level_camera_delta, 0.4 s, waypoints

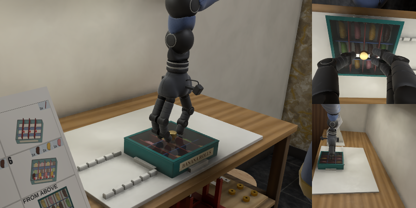R 72 446 1010, 0 100 -2, -70 -2 -72, 44, tips 0 -34 177, 15 32 178, -15 32 178. Base. Camera 533, 2 34 94, 100 -5 0

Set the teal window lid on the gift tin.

R513431506500500500505t500497500i500503500m500503500 B500500500
